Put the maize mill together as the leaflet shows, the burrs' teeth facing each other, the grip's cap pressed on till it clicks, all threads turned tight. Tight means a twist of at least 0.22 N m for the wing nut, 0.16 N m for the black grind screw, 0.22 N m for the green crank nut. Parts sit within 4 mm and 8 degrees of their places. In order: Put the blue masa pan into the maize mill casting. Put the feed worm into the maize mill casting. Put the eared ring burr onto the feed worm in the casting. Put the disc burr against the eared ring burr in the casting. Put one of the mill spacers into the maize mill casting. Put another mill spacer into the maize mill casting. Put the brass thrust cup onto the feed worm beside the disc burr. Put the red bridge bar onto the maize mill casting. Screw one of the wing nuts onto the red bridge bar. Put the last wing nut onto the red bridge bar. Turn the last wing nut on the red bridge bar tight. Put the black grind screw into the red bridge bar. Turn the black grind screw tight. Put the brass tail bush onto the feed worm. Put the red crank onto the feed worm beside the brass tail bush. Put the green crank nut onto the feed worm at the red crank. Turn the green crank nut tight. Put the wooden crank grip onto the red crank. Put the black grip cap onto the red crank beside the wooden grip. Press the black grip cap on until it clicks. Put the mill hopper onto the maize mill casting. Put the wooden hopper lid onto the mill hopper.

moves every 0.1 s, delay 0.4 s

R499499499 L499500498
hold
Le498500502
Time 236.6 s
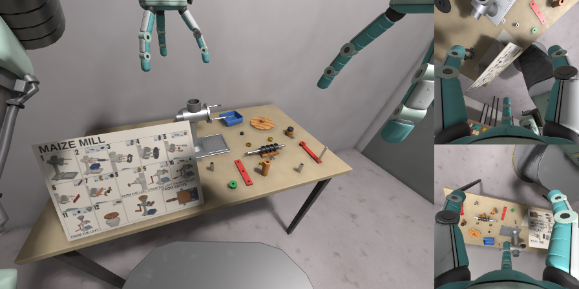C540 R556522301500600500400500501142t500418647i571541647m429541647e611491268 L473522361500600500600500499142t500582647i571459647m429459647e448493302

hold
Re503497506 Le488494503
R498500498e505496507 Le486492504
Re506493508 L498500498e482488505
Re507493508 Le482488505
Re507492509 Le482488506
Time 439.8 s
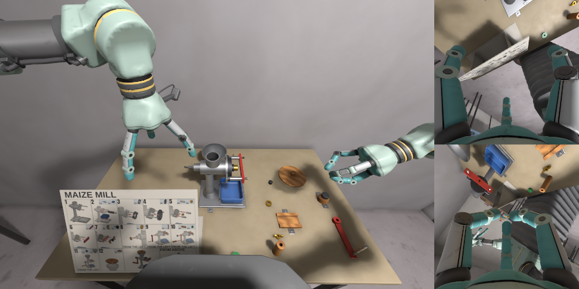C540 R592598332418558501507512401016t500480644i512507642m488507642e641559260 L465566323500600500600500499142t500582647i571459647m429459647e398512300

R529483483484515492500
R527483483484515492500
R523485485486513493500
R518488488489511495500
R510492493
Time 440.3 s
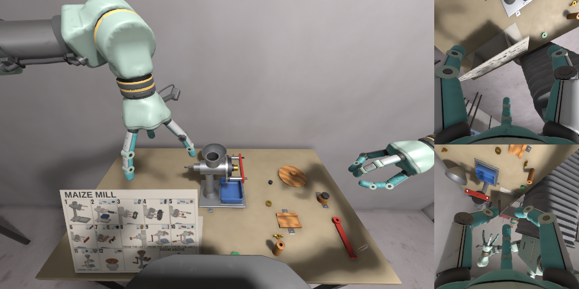C540 R605591325426567501485486402033t500475646i521513646m479512646e643555253 L464566323500600500600500499142t500582647i571459647m429459647e398512300

R504496496497503498500
hold
hold
hold
hold
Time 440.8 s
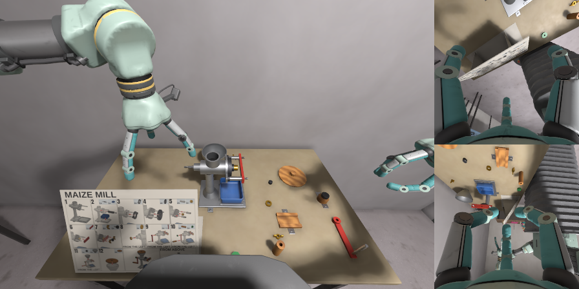C540 R615586319432574501466470411033t500475646i521513646m479512646e644553250 L464566323500600500600500499142t500582647i571459647m429459647e398512300

hold
R498498499
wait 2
B499500503
B498499512
B495497525
B492496538
B490495550
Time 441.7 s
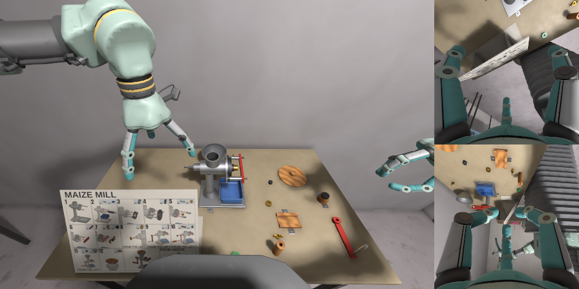C540 R615586319433574501465470411033t500475646i521513646m479512646e644553250 L464566323500600500600500499142t500582647i571459647m429459647e398512300

B488494560
B487493568
B485492574
B485491579
B485491580
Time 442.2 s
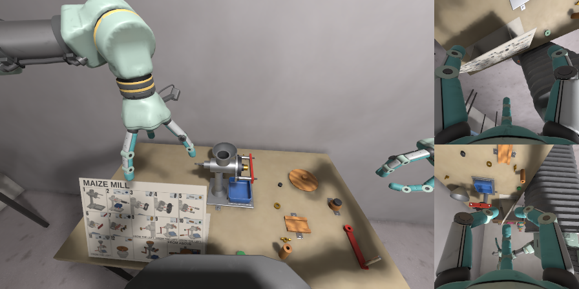C540 R615586319433574501465470411033t500475646i521513646m479512646e644553249 L464566323500600500600500499142t500582647i571459647m429459647e398512299

B485491579
B485492575
B486493569
B488494561
B490495552
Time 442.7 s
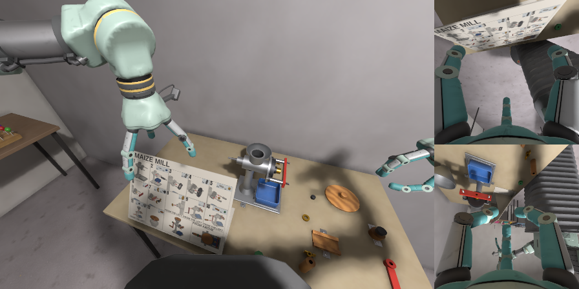C540 R615586319433574501465470411033t500475646i521513646m479512646e644553250 L465566323500600500600500499142t500582647i571459647m429459647e398512300

B492496540
B495497527
R499499499 B498498513
B499499508
B499498514
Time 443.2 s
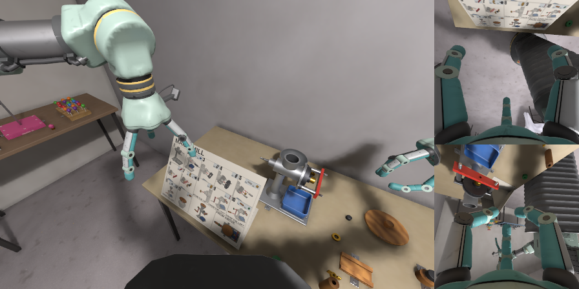C540 R615586319433574501465470411033t500475646i521513646m479512646e644553250 L465566323500600500600500499142t500582647i571459647m429459647e398512300

B498495527
B498492541
B497489552
B497488562
B496486570
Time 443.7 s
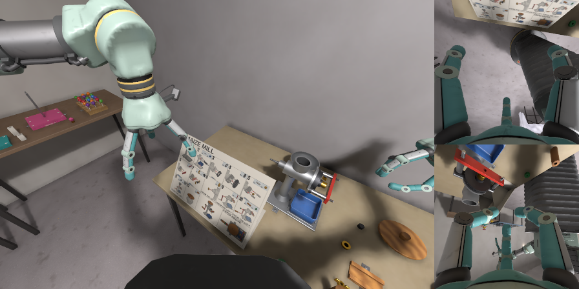C540 R615586319433574501465470411033t500475646i521513646m479512646e644553249 L464566323500600500600500499142t500582647i571459647m429459647e398512300

B496485576
B496485579
B496485580
B496485578
B496486573
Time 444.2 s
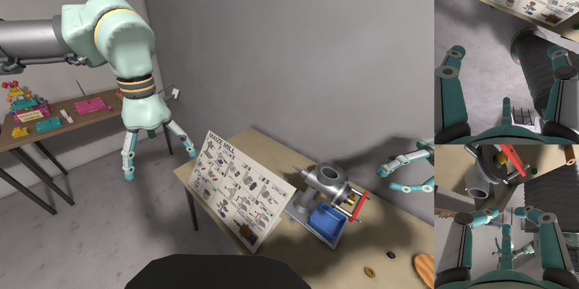C540 R615586319433574501465470411033t500475646i521513646m479512646e644553250 L465566323500600500600500499142t500582647i571459647m429459647e398512300

B497487566
B497489558
B497491548
B498493535
B499496522
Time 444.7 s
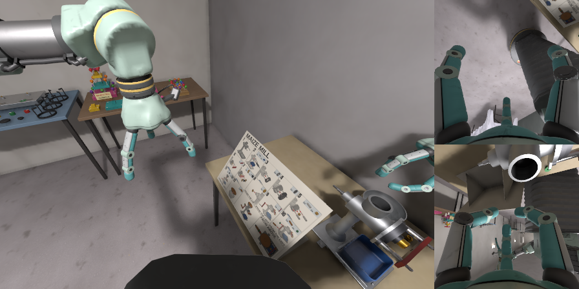C540 R615586319433574501465470411033t500475646i521513646m479512646e644553250 L464566323500600500600500499142t500582647i571459647m429459647e398512300

hold
hold
hold
hold
hold
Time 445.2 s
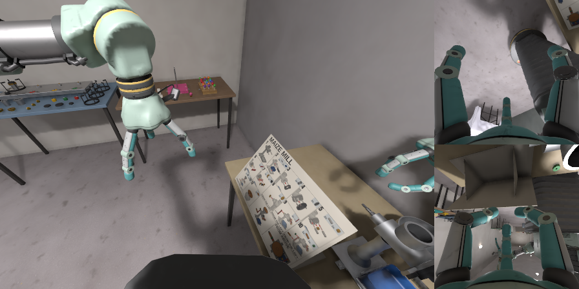C540 R615586319433574501465470411033t500475646i521513646m479512646e644553250 L464566323500600500600500499142t500582647i571459647m429459647e398512300

R499499498497503498500
R500499498494507497500
R501499498490512495500
R503500496488516493500
R508504493487518492500
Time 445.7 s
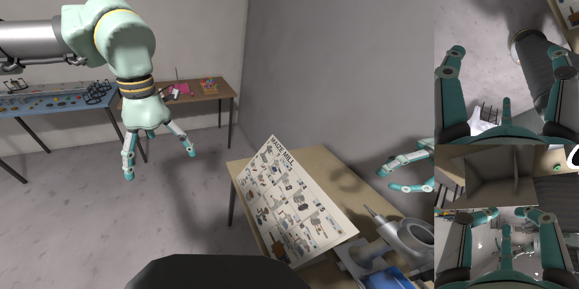C540 R615586319433574501465470411033t500475646i521513646m479512646e644553249 L464566323500600500600500499142t500582647i571459647m429459647e398512300

R514508490487518492500
R523514486487518492500
R529519482487519492500
R535523479487519492500
R539525477488520492500
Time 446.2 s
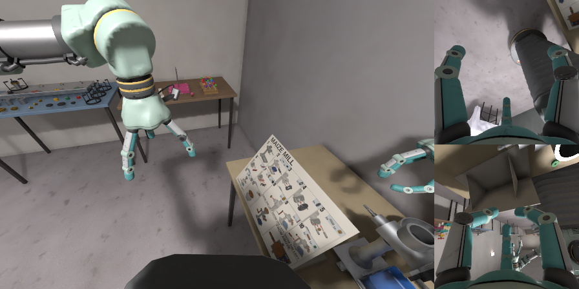C540 R617587318439579501449462423033t500475646i521513646m479512646e644552248 L464566323500600500600500499142t500582647i571459647m429459647e398512300

R541527476488519492500
R542527476489520492500
R542527476489520491500
R542527476490520491500
R542527476491520491500
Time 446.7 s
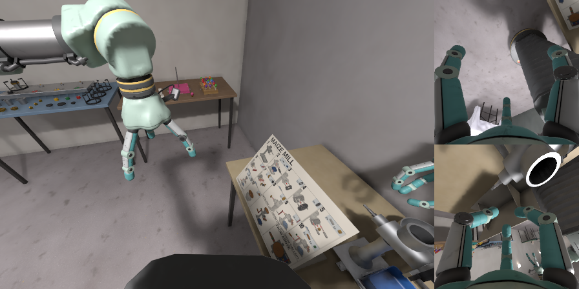C540 R630595312449586501426456449033t500475646i521513646m479512646e645553242 L464566323500600500600500499142t500582647i571459647m429459647e398512300

R542527476491521492500
R541527476492521492500
R541527476492521491500
R542527476493521491500
R542527476493522491500
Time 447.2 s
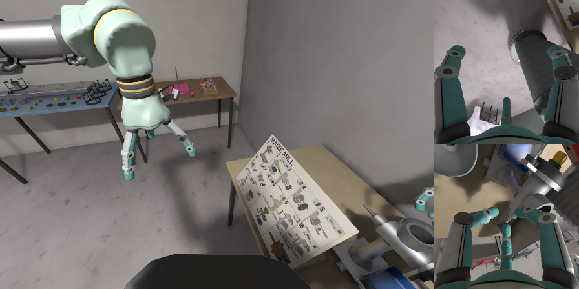C540 R648608302460591501410460480033t500475646i521513646m479512646e645553236 L464566323500600500600500499142t500582647i571459647m429459647e398512300

R542527476494522492500
R541527476494522491500
R541527476495522491500
R541527476495522491500
R539527477496522491500
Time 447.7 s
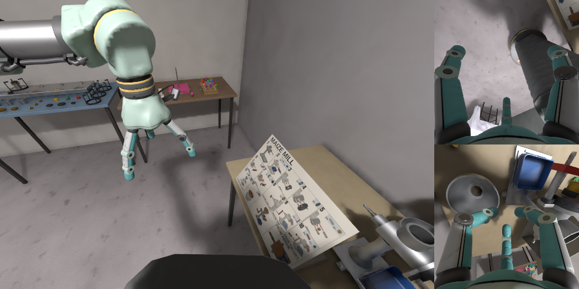C540 R667620292471596501405471513033t500475646i521513646m479512646e645554233 L464566323500600500600500499142t500582647i571459647m429459647e398512300

R535528479496522491500
R528530483497523491500
R521532487497523491500
R512533492498523491500
R505534496499522492500
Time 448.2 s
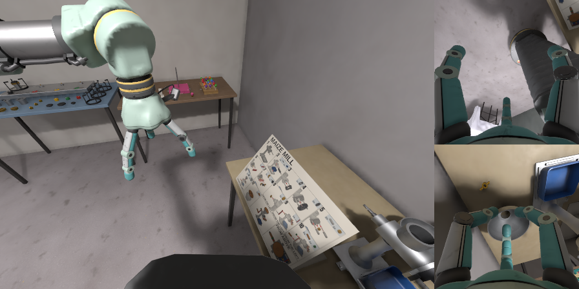C540 R685633282482598501412484546033t500475646i521513646m479512646e645556236 L464566323500600500600500499142t500582647i571459647m429459647e398512300

R501529498499519493500
R499523499500515495500
R498513499500509496500
hold
hold
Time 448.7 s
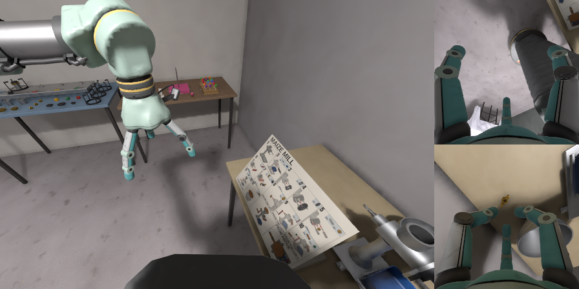C540 R694647277495600500431496573033t500475646i521513646m479512646e645559239 L464566323500600500600500499142t500582647i571459647m429459647e398512300

hold
hold
hold
hold
hold
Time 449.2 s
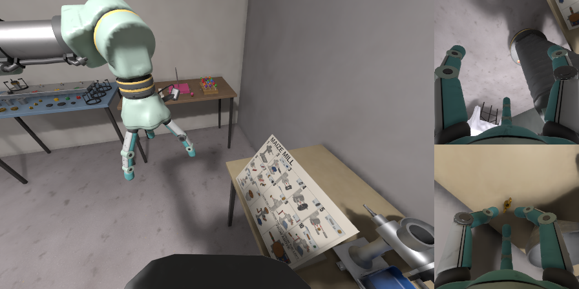C540 R695654277500600500442500581033t500475646i521513646m479512646e645561240 L464566323500600500600500499142t500582647i571459647m429459647e398512300

R499498500
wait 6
R498509499500498500500
R498520499500496500500
R497529499500495500500
R498530498
R498525498500498500500
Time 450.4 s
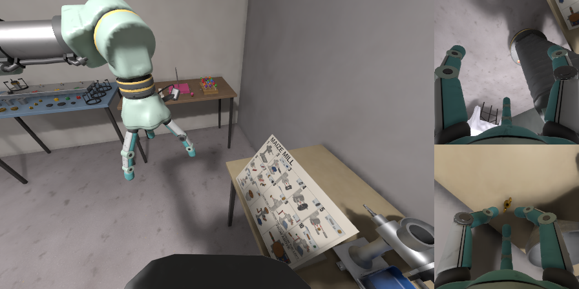C540 R695654278500600500442500581033t500475646i521513646m479512646e645561240 L464566323500600500600500499142t500582647i571459647m429459647e398512300

R499518498
R498509499
hold
hold
hold
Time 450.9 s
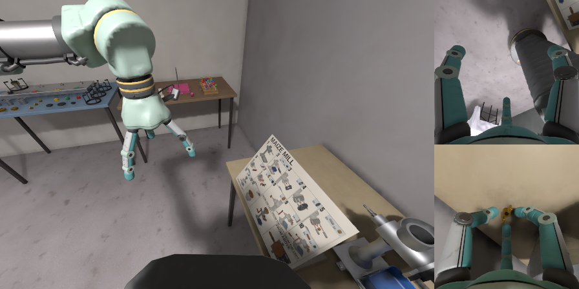C540 R694665277500600500438500578033t500475646i521513646m479512646e643568246 L464566323500600500600500499142t500582647i571459647m429459647e398512300

R499498499
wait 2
Rt500505500i496497500m504498500
hold
Rt500505500m504498500
Rt500505500i496498500m504498500
Rt500505500i496498500m504498500
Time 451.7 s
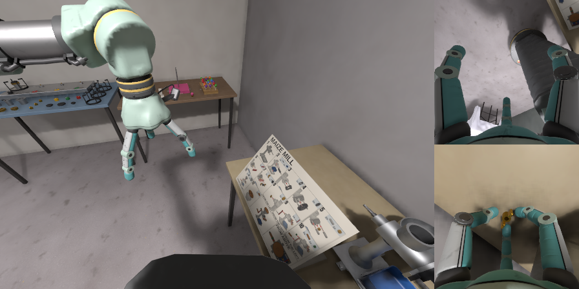C540 R694667277500600500437500578033t500475646i521513646m479512646e643570247 L464566323500600500600500499142t500582647i571459647m429459647e398512300

Rt500505500i496498500m504497500
Rt500505500i496497500m504497500
Rt500499500i498499500m504497500
Rt500499500i500500499m505497500
Ri501500499m503498499
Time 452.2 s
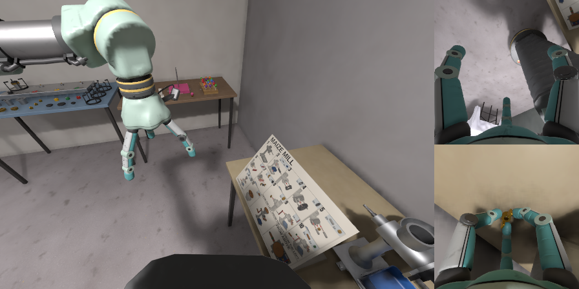C540 R694667277500600500438500578020t500483647i516509647m484510647e643570247 L464566323500600500600500499142t500582647i571459647m429459647e398512300

Rt500508497i493495497m505497497
Rt500514494i487492493m510494493
Ri488492494m508494494
Rt500511495
Ri490491494
